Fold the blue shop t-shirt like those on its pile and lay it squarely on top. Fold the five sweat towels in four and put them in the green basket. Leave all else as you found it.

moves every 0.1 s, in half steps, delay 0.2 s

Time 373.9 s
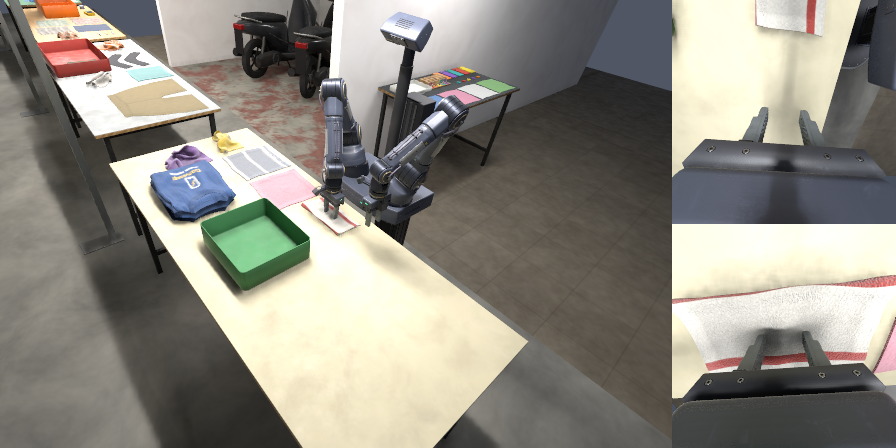C540 R512757575500600500436500577052e507631616 L552725527500600500576500564045e608620556

hold
hold
R500510503500500500495
hold
hold
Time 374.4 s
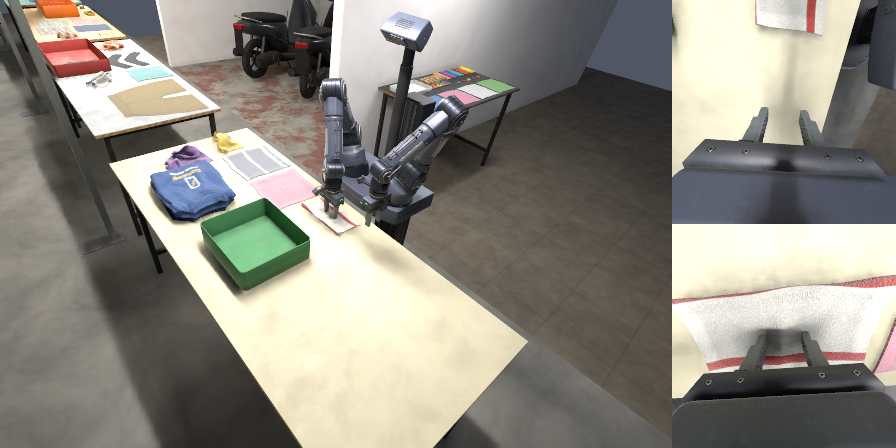C540 R512757575500600499436500577045e507631616 L552725527500600500576500564045e608620556

hold
R499510504500500500496
hold
hold
hold
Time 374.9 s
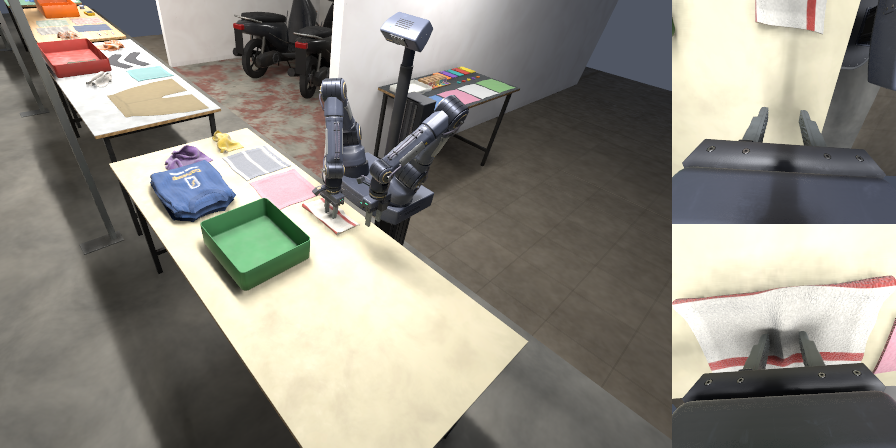C540 R512757575500600499436500577042e507631616 L552725527500600500576500564045e608620556

R499510504502500501496
hold
hold
hold
R502510504501500498495
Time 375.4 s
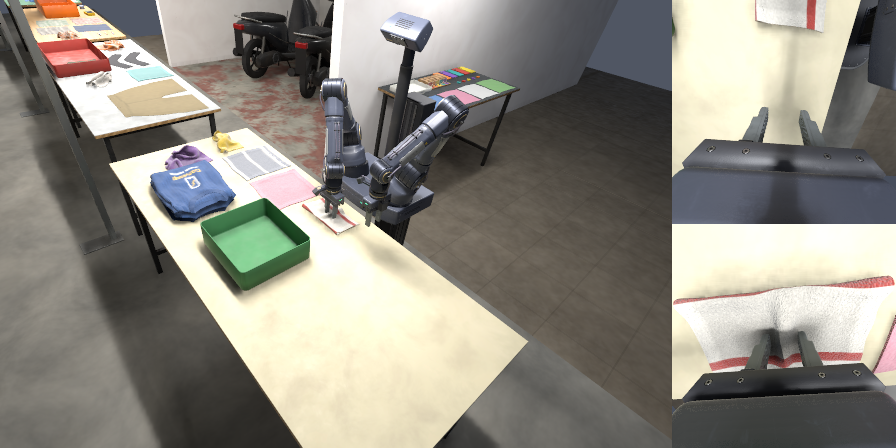C540 R512757575499600500436500577039e507631616 L552725527500600500576500564045e608620556

hold
hold
hold
R501510506500500500496
hold
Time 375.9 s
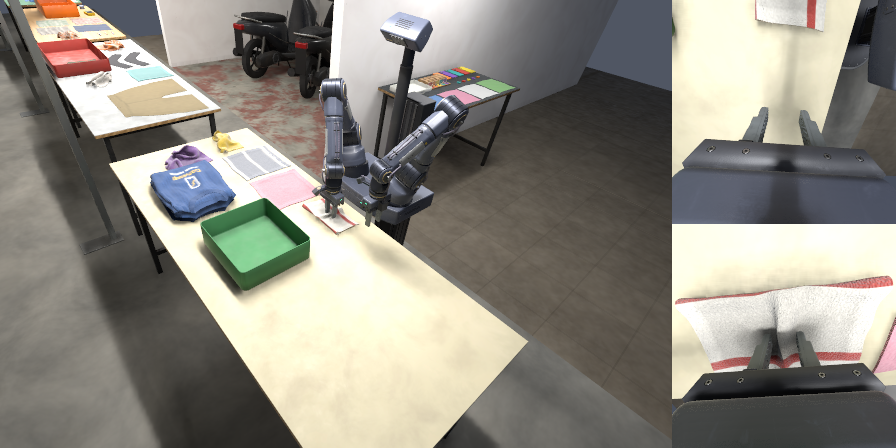C540 R512757575500600500436500577035e507631616 L552725527500600500577500564045e608620556

hold
hold
R501510506500500500495
hold
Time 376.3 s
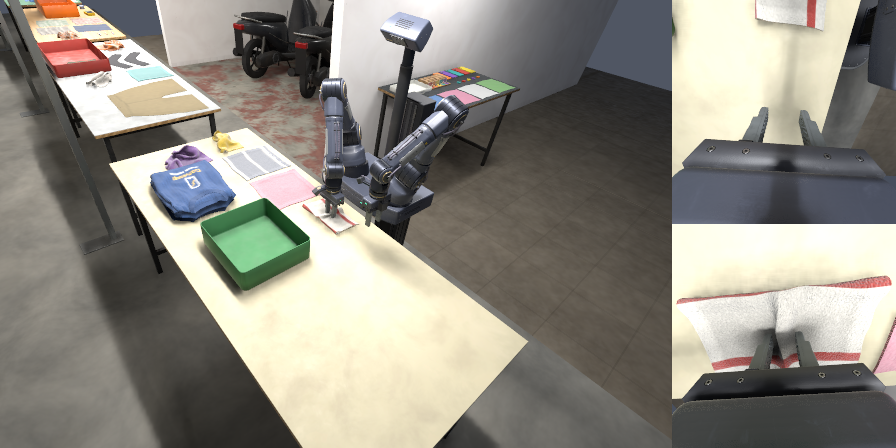C540 R512757575500600499436500577032e507631616 L552725527500600500576500564045e608620556

hold
hold
R502510504503498500495
hold
R502510504500500500500
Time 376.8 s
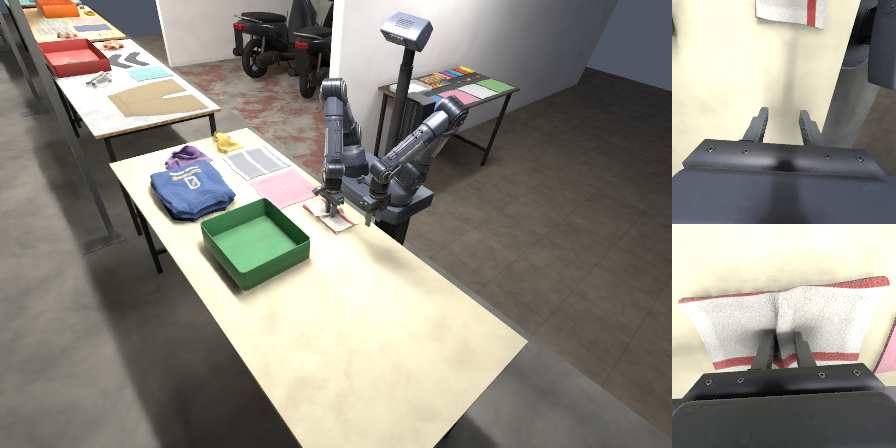C540 R512757575500600499436500577028e507631616 L552725527500600500576500564045e608620556

hold
R502510504500500500495
hold
hold
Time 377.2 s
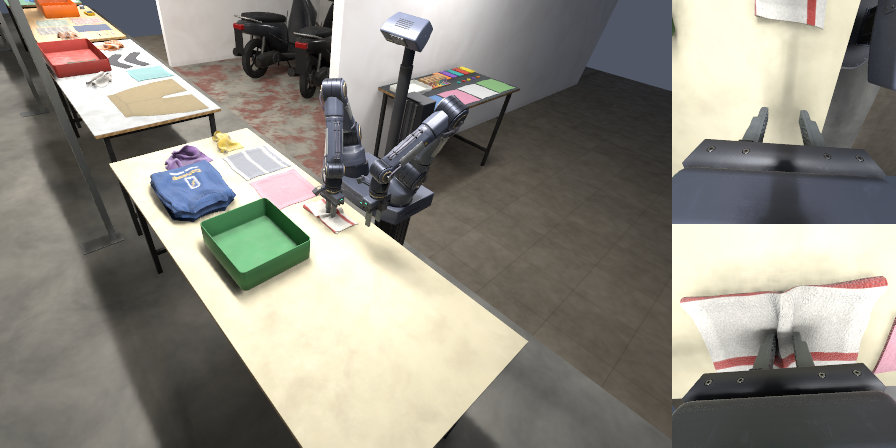C540 R512757575499600499436500577024e507631616 L552725527500600500577500564045e608620556

hold
R501510506501500498494
hold
hold
hold
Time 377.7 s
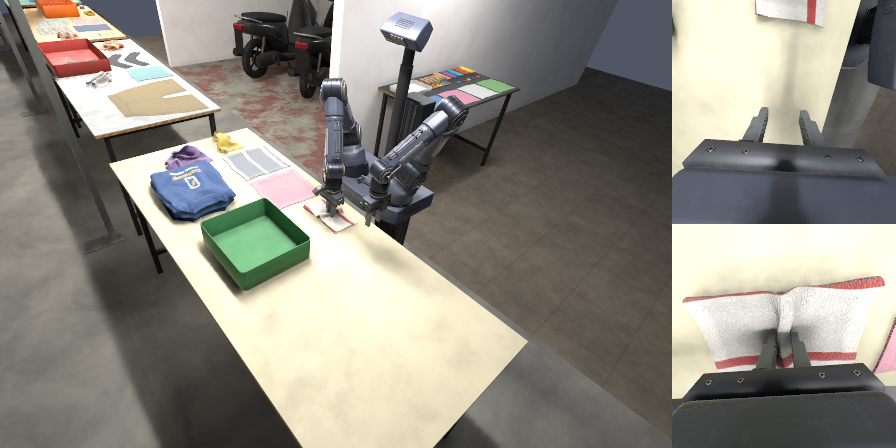C540 R512757575500600499436500577019e507631616 L552725527500600500576500564045e608620556

R500510503500500500494
hold
R502510504500500500493
hold
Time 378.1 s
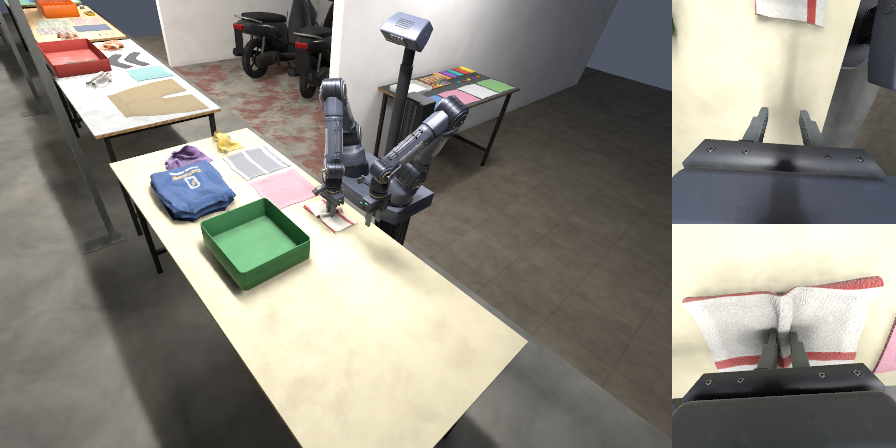C540 R512757575500600499436500577016e507631616 L552725527500600500576500564045e608620556

hold
hold
R499510504502500501494
hold
hold
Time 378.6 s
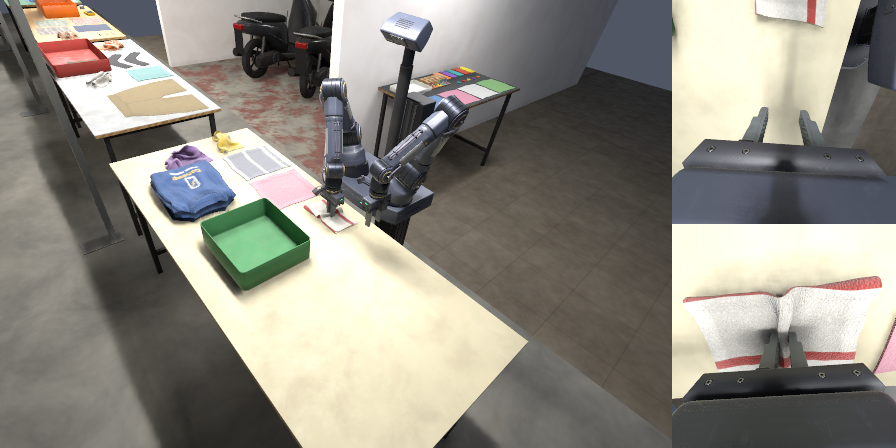C540 R512757575500600499436500577011e507631616 L552725527500600500576500564045e608620556

hold
R501510506501500498494
hold
R501510506500498500495
